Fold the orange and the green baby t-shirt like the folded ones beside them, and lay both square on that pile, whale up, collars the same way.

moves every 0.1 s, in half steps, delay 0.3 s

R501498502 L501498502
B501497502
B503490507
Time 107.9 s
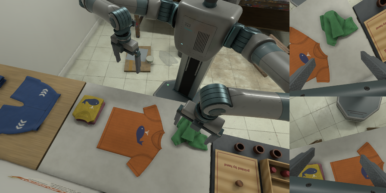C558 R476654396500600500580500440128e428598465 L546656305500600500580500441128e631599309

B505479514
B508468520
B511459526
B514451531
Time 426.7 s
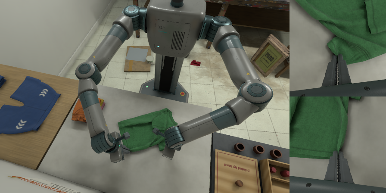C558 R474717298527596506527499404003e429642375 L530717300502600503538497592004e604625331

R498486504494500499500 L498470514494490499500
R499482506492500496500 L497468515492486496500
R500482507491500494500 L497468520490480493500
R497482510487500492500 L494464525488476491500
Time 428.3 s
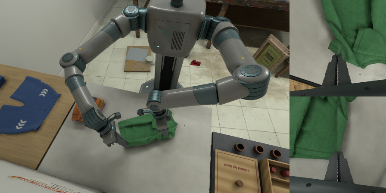C558 R472708306543588478525465410003e402645397 L525699319525594477486527595004e586604334

R495504526483498488500 L490508550472470496500
R495504526482498489500 L488514550472472499500
R496506528483498491500 L489518548472472499500
R497508525483496491500 L491520544472474499500
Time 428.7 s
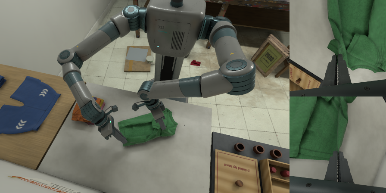C558 R471708310550581470524454415003e396648406 L523699327534588468470543585004e573601337

R499508521483496491500 L492518539473476498500
R498510517484498492500 L494520535476480498500
R498508514485498494500 L494522532479484499500
R498510514488500494500 L496522528481488502500
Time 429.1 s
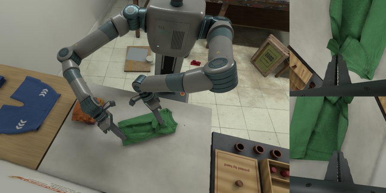C558 R469709314555574462522443421003e391653415 L520702335541582459457557571004e560604340

R500510513489500496500 L495522524483490501500
R500508510490500497500 L496520518486492501500
R502508506490498497500 L497518515487492500500
R501506504493498498500 L498516511488492501500
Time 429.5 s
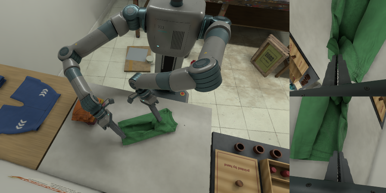C558 R469711317558569456520436426003e389656421 L519706340545576453451565558004e551608343

R502504503493500498500 L502514509491494502500
R501504504 L502510506493496500500
R502502503497500500500 L502506506
L501502504497498500500
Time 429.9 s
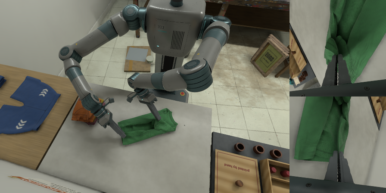C558 R469713317560565453520432430003e388658423 L518710343548572450449569550004e546611345

hold
hold
hold
hold
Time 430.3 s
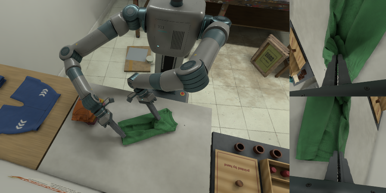C558 R468714318560564452519431431003e388659424 L518711343549571448448571548004e545612346

L504498502
R504498502
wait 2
L503500500
hold
R503496500
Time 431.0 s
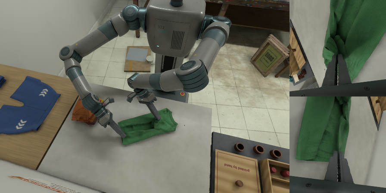C558 R469714318560564452519431431003e388659424 L518711343549570448448571547004e545612346

hold
hold
R503498500
hold
L503496500
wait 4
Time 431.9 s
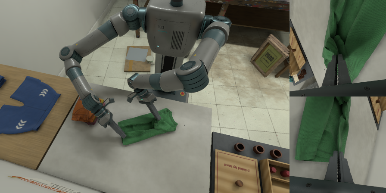C558 R469714317560564452519431431003e388659424 L518711343549570448448571547004e545612346

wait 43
R503498500 L504498502
R504498499500500500505 L506498501500500500504
R504496499
R503496498500500500503 L504496499500500500503
hold
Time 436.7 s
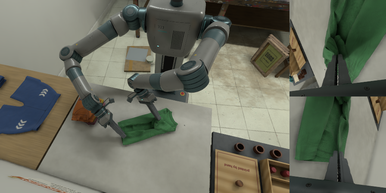C558 R469714317560564452519431431007e388659424 L519711343549570448448571548006e545612345

R502494499498500501506 L503496500500500500504
R503494500 L503496500
R503492500500500500503 L503496500500500500503
R503492500 L503496500
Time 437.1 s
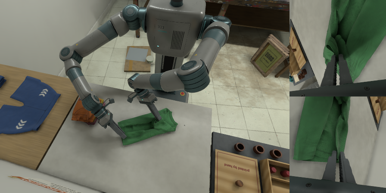C558 R469713317560564452519431431015e389659423 L519711343549570449448571548011e546612345

R500490503 L500496503
R496488505 L496496508
R493484510 L490496513
R490478513 L486496518
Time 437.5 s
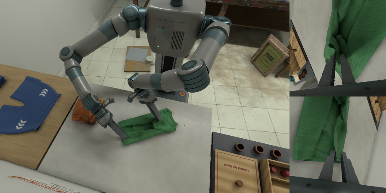C558 R469712317560564453519431431018e388658423 L519710343549570449448571548014e546612345

R487476515500500500503 L483496521
R485474514 L483496521
R484474515500502500500 L482496519498500501503
R483474518502506499500 L483496518
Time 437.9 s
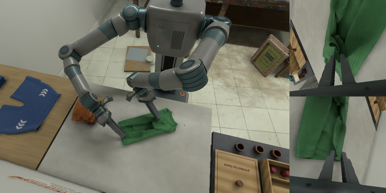C558 R467709318560564452519431431021e387657425 L516710345549570449448571548014e543612347

R483472518506512498503 L482490516
R481470517512522496500 L484484515
R478466517516528495500 L481474515500500500504
R476464518518532494500 L481468515
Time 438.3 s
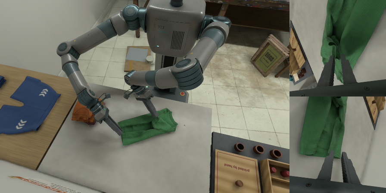C558 R463705321559564451516431429024e384654429 L513709348549570448448571547017e540612349

R476466521518534494503e486466518 L482462513
R480470520519534495500 L486462511
R485476519519534495500 L488466507503504500503
R491482517516532495500 L491474504506512501500
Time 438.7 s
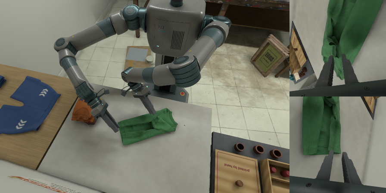C558 R459699324552568448500439421027e382649433 L509705350549570448448571547021e538610350

R495488514514526495500 L494482502508514501500
R500492510508516497500 L498488501506512501500
R501496504
hold
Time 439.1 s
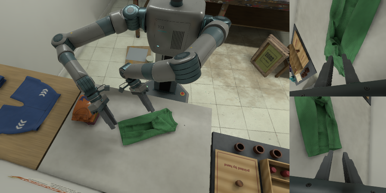C558 R457697327544571446484447417027e381645434 L507700351547572448450570551024e538607351

hold
R502498503501502502500 L503498500500502500500
R502498506503504500500 L502498499503504500500
R503496510504508499500 L501496494506510501500
R501496512506510498503 L500494493506514501500
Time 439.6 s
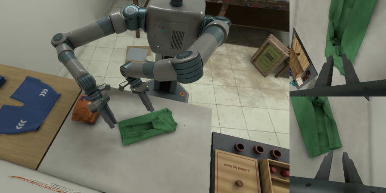C558 R456696327542572445479449417027e380645435 L507699351544573447452569554024e539605350

R502494513509514498500 L499490488508520501500
R502494516510518497500 L499488486511524502503
R502494519512522496500 L497488482514528502500
R500494520512524496500 L497488482516532501500e542478483
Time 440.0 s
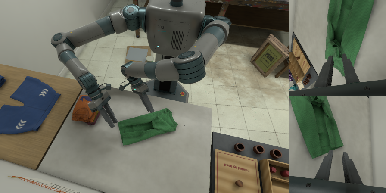C558 R456696329540574445475451416027e380645435 L507699350541574447455567559024e541604350

R501494522515528496500 L494486479516536501500
R503494523515530496500 L495486476518540501500
R505494524516530495500 L493486475518540501500
R504494522516530495500 L493488475518540501503
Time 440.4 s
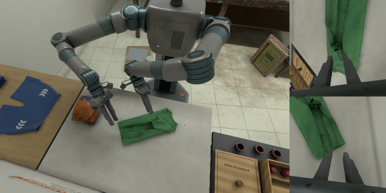C558 R456695332534577446461459417030e380644435 L505697346530580447468560573027e549600346

R503496520516530495500 L492488476518540501500
R503496520516530495503e505490481 L492488476521540501500
R503496518516530495500 L492490476521540501500
R505496516516530495500 L493490475520540503500
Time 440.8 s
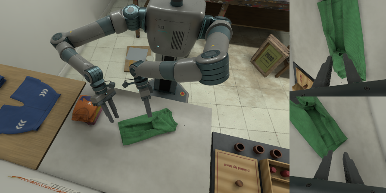C558 R456695336526581448445469423030e381643433 L504695342517585451488551585030e560598342

R505496514516530495500 L492492476518540501500
R504496512516532495500 L491492474518540501503
R503496510516530495500 L489494476518542501500
R503498508516530495500 L491494474520540503500
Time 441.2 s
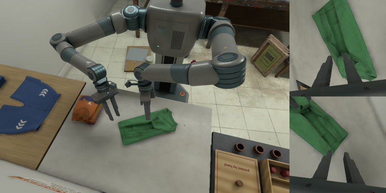C558 R456694339520586452430478432033e382642429 L502693337505591459509540591030e572598338

R502498506516528495500 L491496474520540503500
R504498502513524498500 L491498474517538502500e537518489
R504498502510518497500 L487498477517536502500
R504498502507512500500 L485498477516532501500
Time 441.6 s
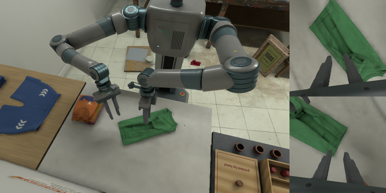C558 R457694340515589457419486443033e383641426 L500693333497595469529531591033e579599336

R504498502506510498500 L481498479516532501500
R503498500504510499503 L479500479514532502500
R504498499504510499500 L476500478514532502500
R507498500504510499500 L473500478514532502503
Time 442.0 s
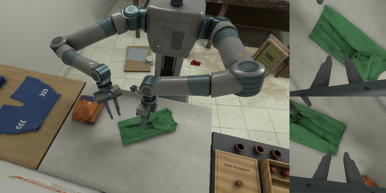C558 R457694340512591461413491451033e385641422 L497692329491598480548522585033e585602335

R509498498506510498500 L471500479514532502500
R509500498506510498500 L470500480514532502500
R509500498506510498500 L467502480516532501500
R510500500504510499500 L464502482516532501500
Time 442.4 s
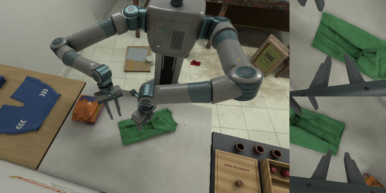C558 R458694340510593464410493457036e386641419 L492693324487599493566514574036e584609333

R512500499504510499500 L462502483514532502500
R512500496504508499500 L459502483514532502500
R512500496506510498500 L458504481514530502500
R512500496506510498500 L458506481514530502500
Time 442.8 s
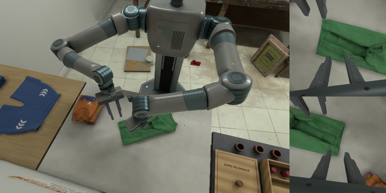C558 R459695339509594466408496462036e388641416 L486693320487599505579507561036e578615333

R512502496504510499500 L459506483513530500500
R514502495504508499503 L461506485513530500500
R512502496504508499500 L463504488511526502500
R509500496504506499500 L469504489508522501500
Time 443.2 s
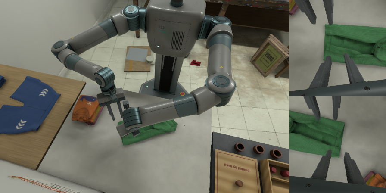C558 R461695338509595469405498468036e390641413 L478695317488598517589503546036e566621336

R509500496502506499500 L473502491507518502500
R509500498502504499500 L480502493506516501500
R507500500 L485502497506512501500
R506498501502502499500 L492500499503508500500
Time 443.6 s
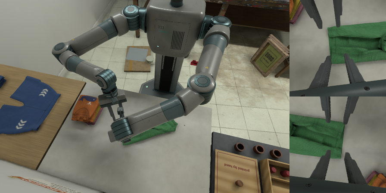C558 R462696337508595471404499471039e391642410 L472695315491597524594501533036e555625340

L496500501
R503498500
hold
hold
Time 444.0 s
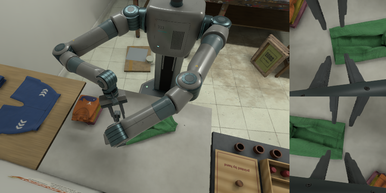C558 R463696337508596472404500473039e392642409 L469696313492596528596500527036e543628345

hold
hold
hold
L506496505
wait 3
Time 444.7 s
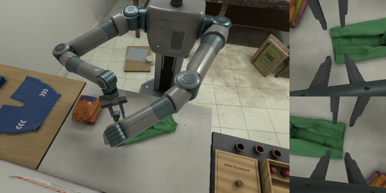C558 R463696337508596472404500473039e392642409 L469696313492596528596500527036e543628345

hold
R504498502 L505498504 B500499500
R510498503 L511498504 B501497500
R518498504 L519498505 B503494500
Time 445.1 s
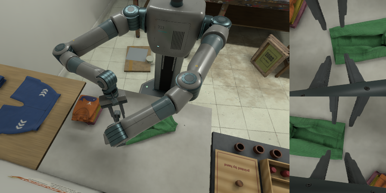C558 R463696337508596472404500473039e392642409 L469696313492596528596500527036e544627345

R525498503 L525498506 B504491500
R530498503 L531498504 B505489500
R534498505e517498477 L534498505 B505488500
R535496506e516498478 L536496505 B505487500
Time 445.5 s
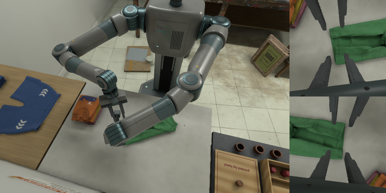C558 R462696336508596472404500473039e391642408 L469696313492596528596500527036e545627343

R533498507e516496478 L536498508 B505488500
R530498507e515502481 L532498509 B504490500
R524498505 L525498506 B503492499
R520496503 L518496504 B502495499
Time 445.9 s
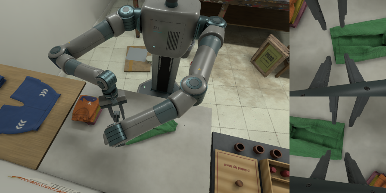C558 R462696336508596472404500473039e388642404 L469696313492596528596500527036e547626339

L511498504
L507498502
hold
hold
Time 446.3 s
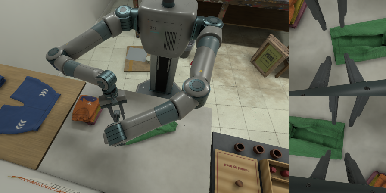C558 R462696337508595472404500473039e386642401 L469696314492596528596500526036e549626336

hold
R501500502
R501506502 L503506500
R500514500500500497500 L503514500500500497500
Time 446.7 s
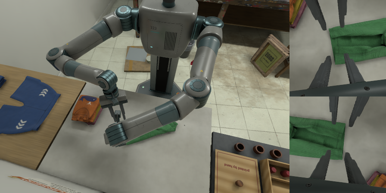C558 R463696337508596472404500473039e387642401 L469696314492596528596500526036e549626336

R497528500502500496500 L502528499501500494500
R494538499502500493500 L499540498502500493500
R493546498502500493500 L498548497502500493500
R494548499501500492497 L498550497501500492500
